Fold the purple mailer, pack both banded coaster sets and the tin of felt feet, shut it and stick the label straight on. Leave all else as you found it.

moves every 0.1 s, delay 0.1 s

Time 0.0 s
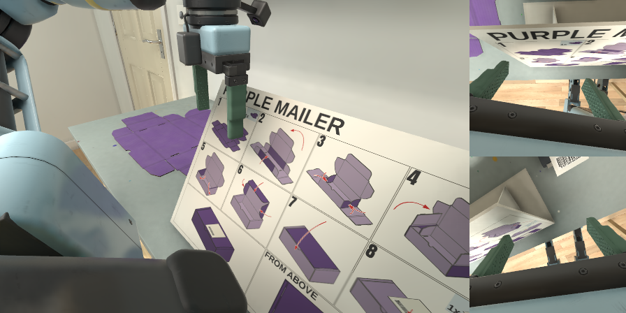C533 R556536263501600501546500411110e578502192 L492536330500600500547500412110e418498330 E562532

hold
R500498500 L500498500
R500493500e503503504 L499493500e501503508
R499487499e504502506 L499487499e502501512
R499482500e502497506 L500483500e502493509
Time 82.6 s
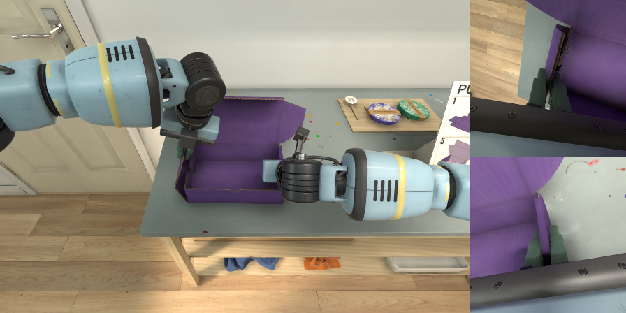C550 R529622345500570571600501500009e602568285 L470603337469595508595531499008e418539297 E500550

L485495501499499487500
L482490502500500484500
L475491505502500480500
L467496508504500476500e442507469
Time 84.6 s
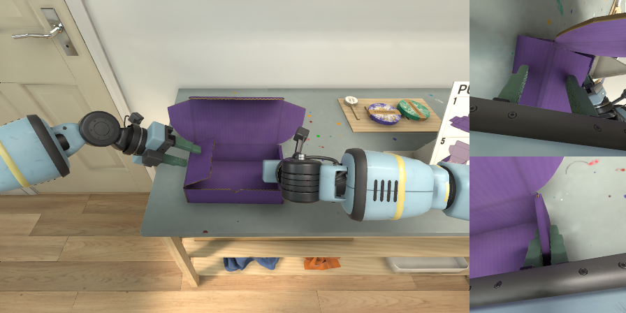C550 R529622345500570571600500500009e602568285 L474611342575563520564423500057e382564274 E500550

L505505501509493525500e513459521
L505507501511493526500e520470521
L505508501512494527500e526483521
L504510502513495529500e533492522
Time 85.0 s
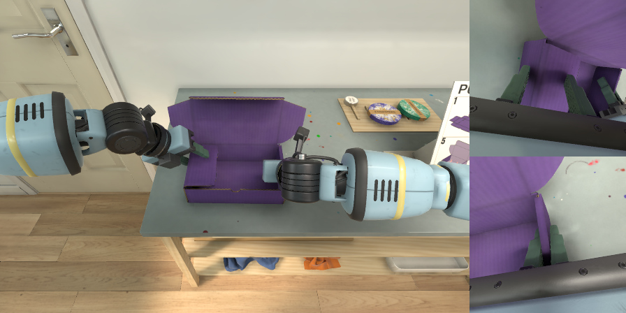C550 R529622345500570571600500500009e602568285 L477613342541582539590456499052e388549283 E500550

L502511503515496528492e534498520
L498512504516497523500e530503515
L498513503515498517492e522508510
L495514504514499510500e513513505
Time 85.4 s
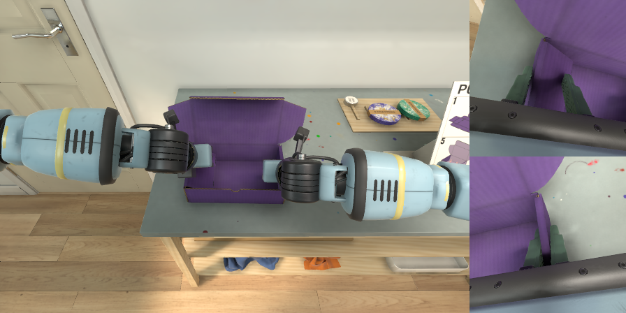C550 R529622345501570571600500499009e602568285 L476616343506579560600493499040e401546291 E500550

L495516503511500505492
L494516503
L495515502501500501492
L493512502500499501492
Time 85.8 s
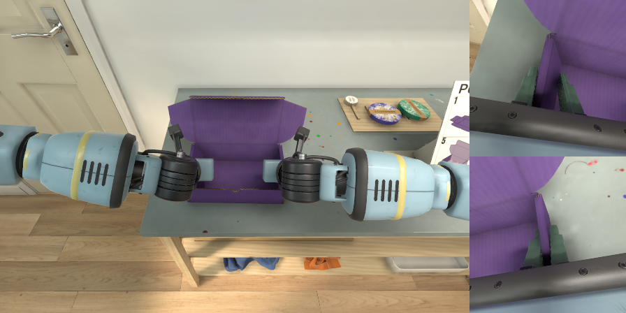C550 R529622345501570571600500499009e602567285 L475620344502571571600499498030e404551292 E500550

L493509501499499501492
L493505501
L494503501
hold
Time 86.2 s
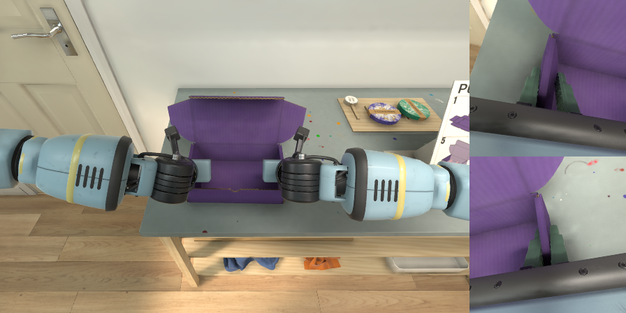C550 R529622345500570571600500499009e602567285 L474620344504570572600498497023e402552291 E500550

L495503501498498503492
hold
hold
L495503501498499503492
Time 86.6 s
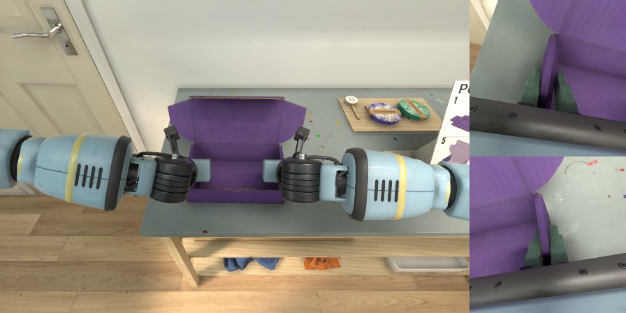C550 R529622345500570571600500499009e602567285 L474620344504570571600497498021e402552291 E500550

hold
hold
L497504501499498503500
L497504501499498503492
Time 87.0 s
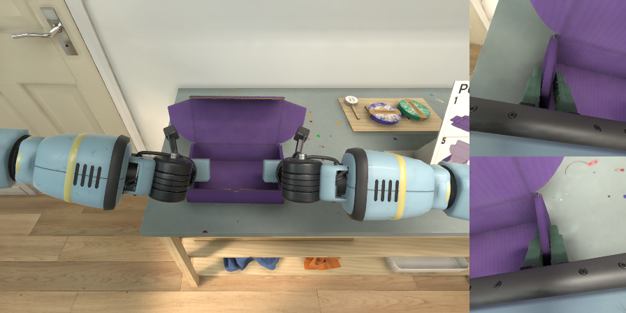C550 R529622345500570571600500499009e602567285 L474620344504570571600497497018e402551291 E500550

L496508501
L497517501499499503492e507505502
L497521501
hold
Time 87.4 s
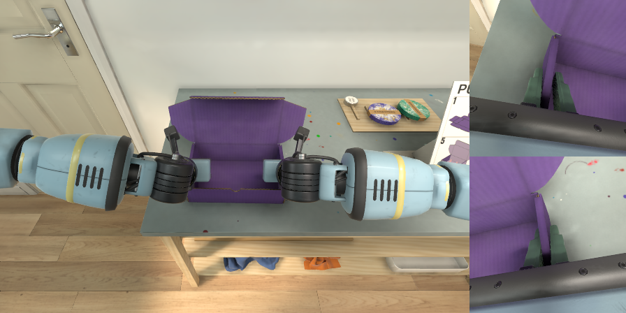C550 R529622345501570571600500499009e602568286 L474621345503569572600498497016e403552292 E500550

L497516501
L497507501
L497503501496498502492
L498502501
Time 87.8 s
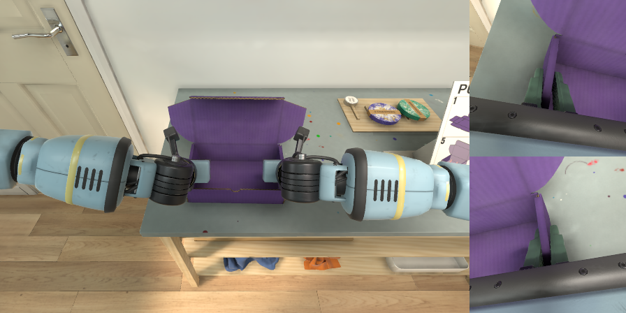C550 R529622345501570571600500499009e602568285 L473620344503569572600498498013e402552291 E500550

L500502501498499502496
hold
L501502502498499501496
hold
hold
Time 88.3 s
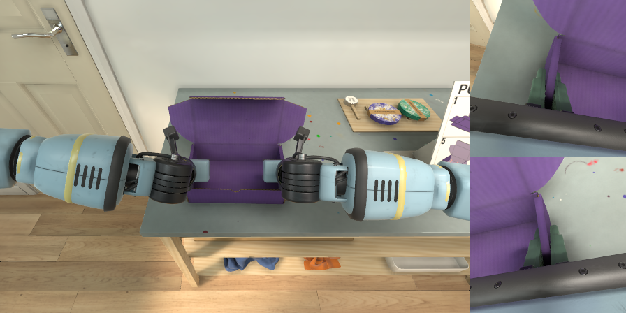C550 R529622345501570571600500499009e602568285 L473620344502570572600499498009e402551291 E500550

L500513501498499501506
L500523501
L500524501
L500519501499498500506
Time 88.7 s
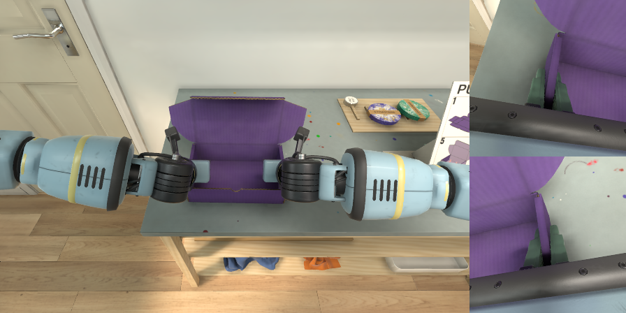C550 R530622345501570571600500499009e602568286 L473622345502571570600500497010e403552292 E500550

L500511501e503504501
L500503502501498500510e503499502
L500501502501498501506
L501503502
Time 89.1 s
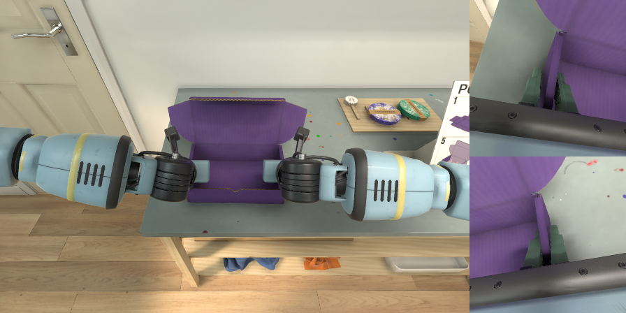C550 R529622345501570571600500499009e602567285 L473622344502572570600500498020e403551291 E500550

L500513502501499500500
L499522501
L498523501
L498521501
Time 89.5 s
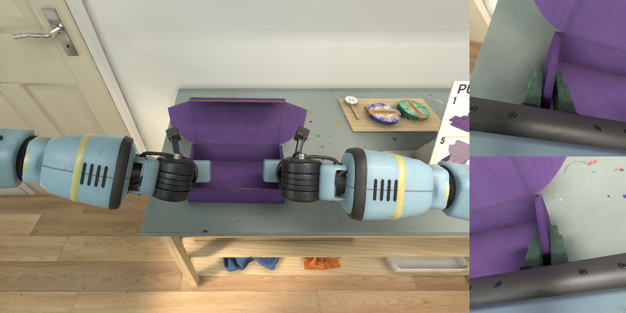C550 R530622345501570571600500499009e602568286 L474623345502572570600499498015e403552292 E500550

L498511502
L498501502
L498494503e500498500
L499491503e500495500
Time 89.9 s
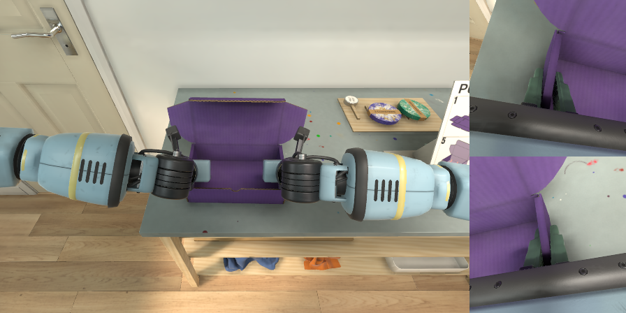C550 R529622345501570571600500499009e602567285 L473622344502574568600499498015e403552292 E500550

L499493502
L499498501
hold
hold
R500505499499499500513 L500497501500500500506
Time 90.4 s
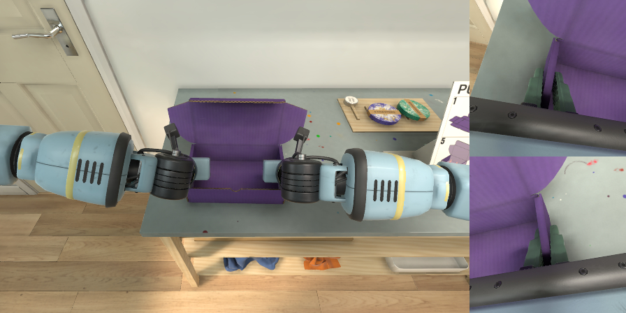C550 R529622345501570571600500499009e602568285 L473620344501571570600500499015e403550292 E500550

R500499499499500500521 L500492501500500500514
R500491500 L501492502
R501481499500501500507 L500492500500501500500
R506470487499503501500e509484501 L494479489498501500500e489483496
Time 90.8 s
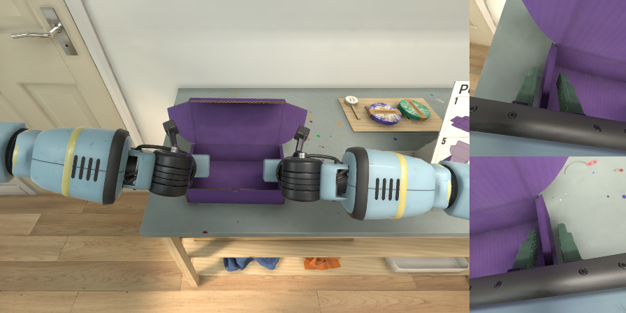C550 R529620344501571571600500499030e602567284 L473617344501571570600500499029e402549291 E500550

R512462474497505502513e516480497 L485464478495501500508e478472491
R526469465493509503500e524484489 L470466473491502501500e464471480
R539481462490513504513e530488482 L456477473486503502505e455474470
R545489462488515504500e533490477 L449485474484504502500e453478464
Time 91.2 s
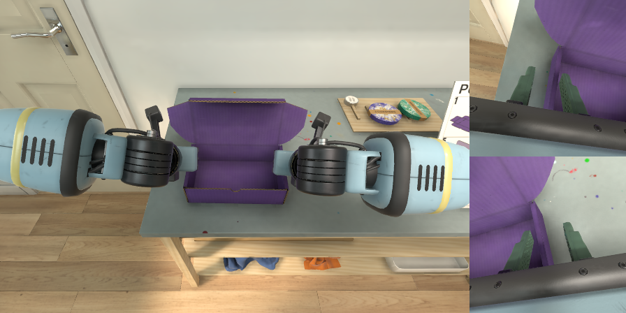C550 R536606335504575567600503491046e609560283 L466605337502576565600501497037e393539287 E500550

R547491462487516505513e534491472 L446486474483504502506e455482458
R547491461487517505500e535488468 L445486473483503502500e459486457
R546491460488516505513e533486465 L447485473483503502506
R546491460488516505500e532485461 L447485473483503502500
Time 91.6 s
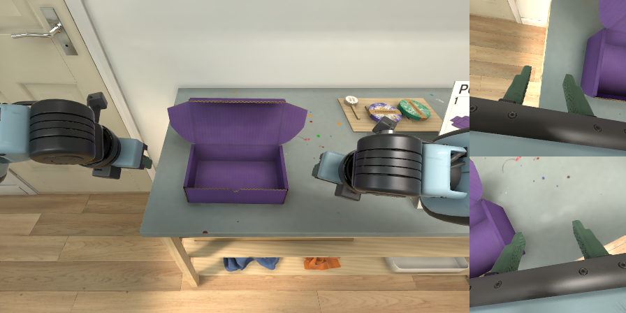C550 R553602320511585552595506470072e624555270 L446599327502588548600502491048e373531269 E500550

R547490461487516505513 L446485473483503502505
R546489461487516505500 L446485473483504502500
R545490460487516505513 L450486475484503501500
R546490460487517505500 L469491484490502501500
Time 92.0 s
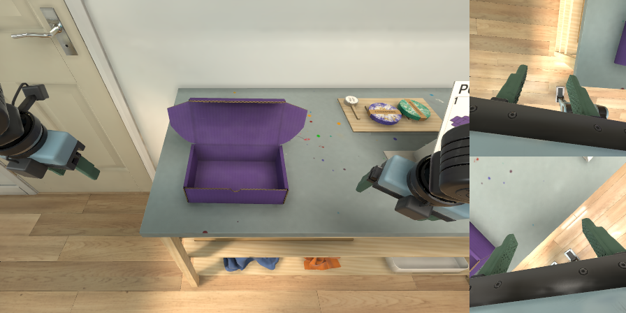C550 R573597303514593533585506447097e638548251 L422592315501597525599503486059e361531250 E500550

R542490463488515504500 L490497494
R526494477493509503500
R509498493497503501500
hold
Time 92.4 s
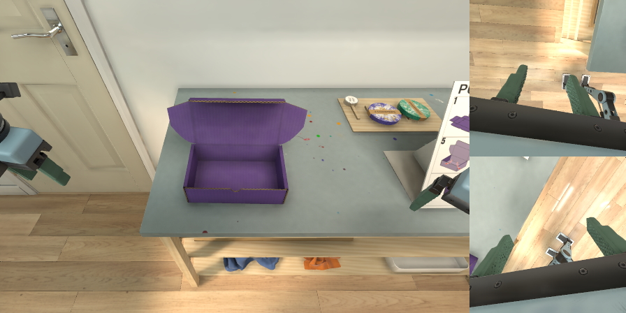C550 R592593287512598513570501429110e645542230 L412588310501599514599502483059e359532245 E500550

hold
hold
hold
R501501499 L499500499
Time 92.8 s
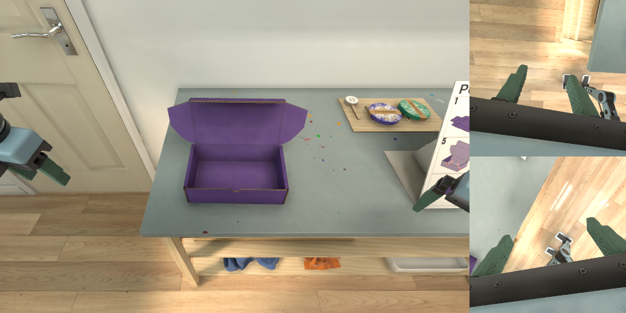C550 R593593287512599512570500429110e645542230 L412589310500599514599502483059e359531245 E500550

hold
hold
hold
R500497500 L500497500
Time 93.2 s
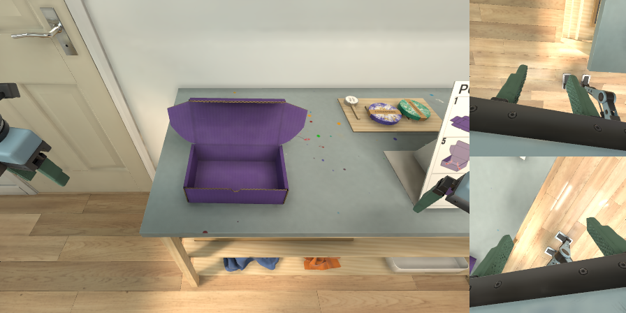C550 R593593286512599512570500429110e645542230 L412589310500599514599502483059e359532245 E500550

R500490501501501500500e499493499 L500489500e500502499
R500480501e499488498 L500479500501500500500e500502498
R500474501501500500500e499486498 L499473500e501498498
R500475500501499500500e498486499 L499475500501500500500e502494498
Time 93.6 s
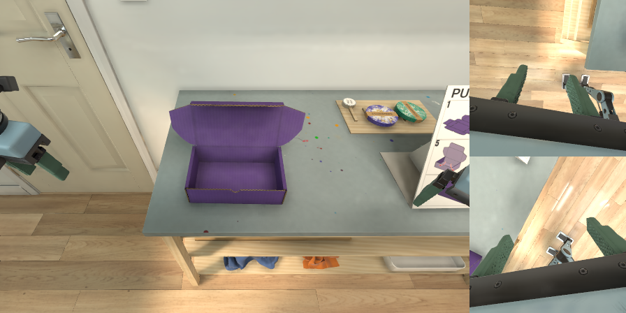C550 R593591289512598513569501428110e645543231 L412587311501599515599502483059e359536246 E500550

R501479500e498486498 L500479500e503491498
R500481500e498487499 L500481500e504490499
R500483500e497488499 L500483500e504491499
R500487500499500500500e496492499 L500488499499500501500e505496499
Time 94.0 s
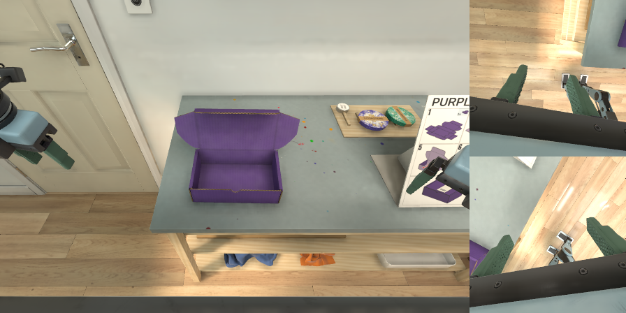C550 R593592296512598514570502428110e644548238 L412587319501599516599502483059e360544253 E500550

R500494499498500500500e495496499 L500496500498500501500e507499499
R500501499e496501499 L500503500498500500500e505505500
L500506499
R499503500499500500500 L500504499
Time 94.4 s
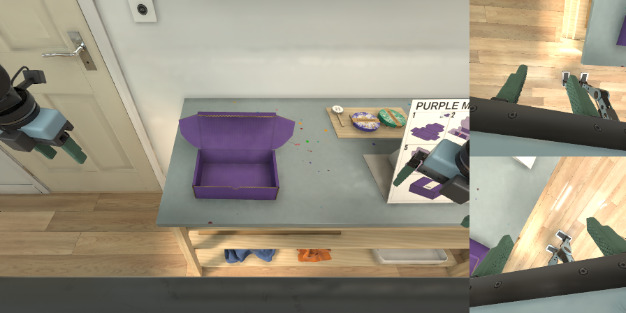C550 R593597303512598513570501428110e643554244 L412592326500599514599502483059e362551259 E500550

hold
R500498500
B500499501
B500497505
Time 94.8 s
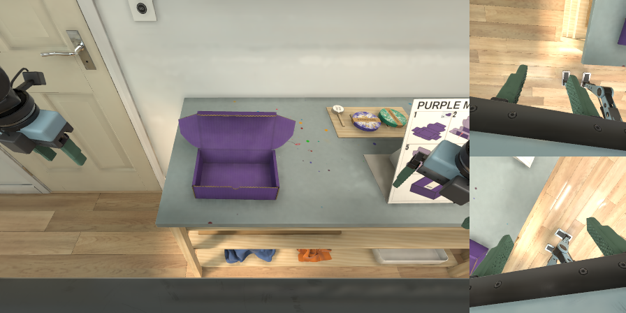C550 R593597302512599512570500428110e643554244 L412593325500599514599502483059e362551259 E500550

L500499500 B500493511
R501500500 B501488517
B501484524
B501480530
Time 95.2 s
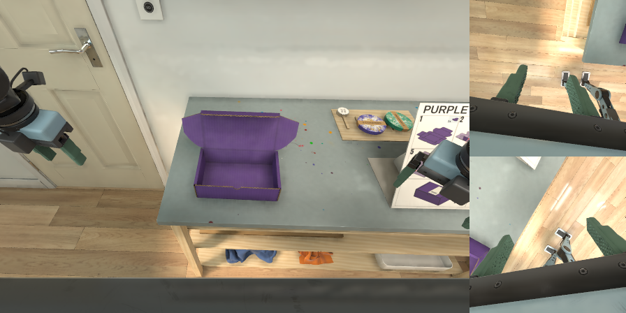C550 R593597302512599512570500428110e642554243 L412593325500599514599502483059e362551260 E500550

B502477535
B502474540
B502471545
B502468548
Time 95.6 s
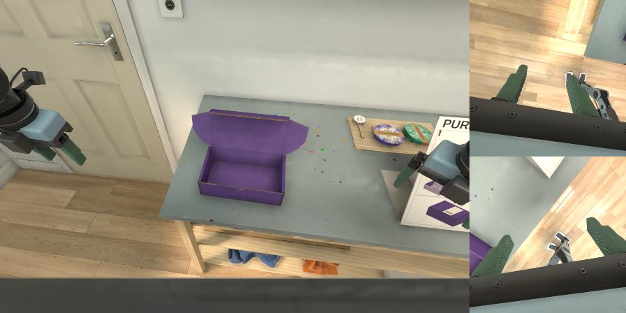C550 R593597302512599512570500428110e642554242 L412592325500599514599502483059e361551261 E500550

B503466551
B503465553
B503464556
B503463557
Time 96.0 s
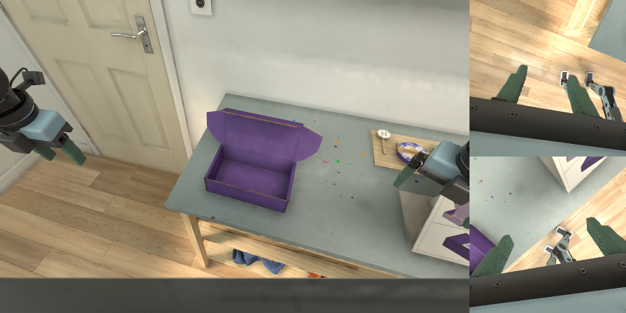C550 R593597302512599512570500428110e641554241 L412592325500599514599502483059e361551262 E500550

B504462557
B504463555
B503464555
B503466553
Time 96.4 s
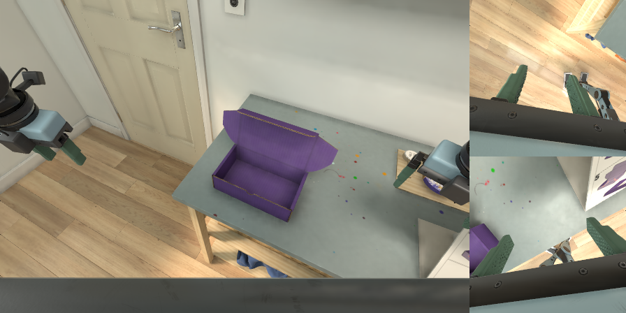C550 R593597302512599512570500428110e641554241 L411592325500599514599502483059e361551262 E500550

B503467551
B502470547
B502472543
B502475538
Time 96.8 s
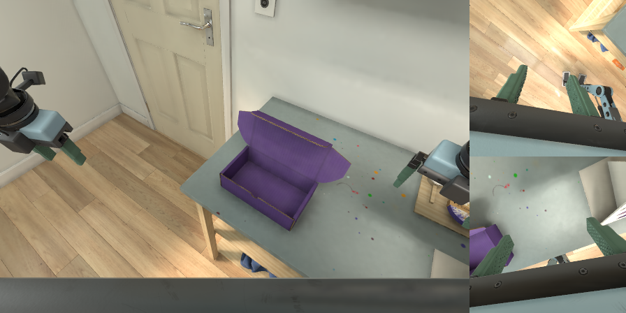C550 R593597302512599512570500428110e641554242 L412592325500599514599502483059e361551261 E500550

B501478533
B501482527
B501486521
B501490515
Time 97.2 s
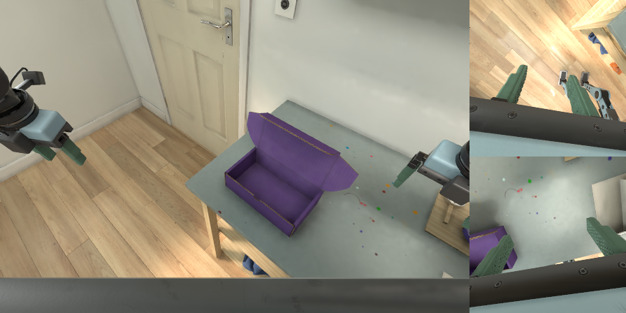C550 R593597302512599512570500428110e642554243 L411592325500599514599502483059e361551260 E500550

B500494509
hold
hold
hold
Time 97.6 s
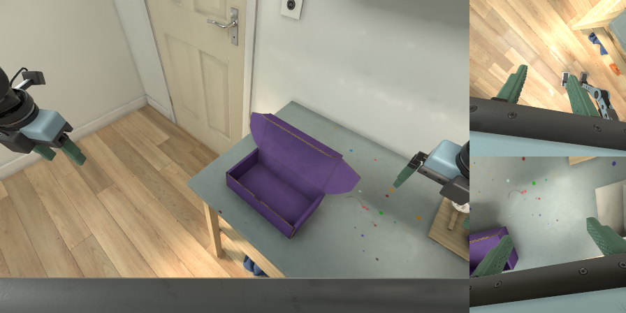C550 R593597302512599512570500428110e642554244 L412592325500599514599502483059e362551259 E500550

hold
hold
hold
hold
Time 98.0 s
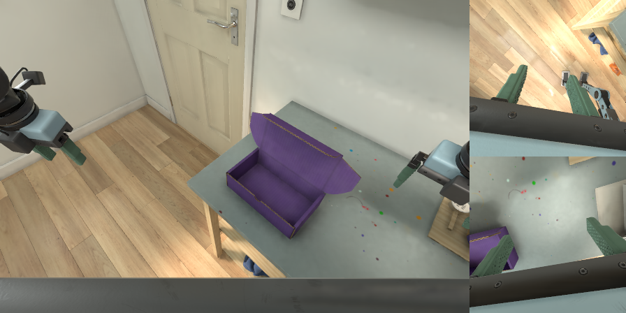C550 R593597302512599512570500428110e642554244 L412592325500599514599502483059e362551259 E500550

R527502498500512500500
R555506496500525500500
R564512495500530500500
R561519496500530500500
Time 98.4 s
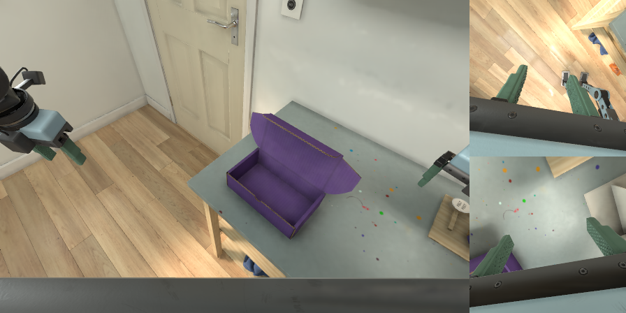C550 R605598301514599509555500417110e645548236 L412592325500599514599502483059e362551259 E500550

R557528499500530499500
R552536500500529499500
R549540500501528499500
R549540500501529499500
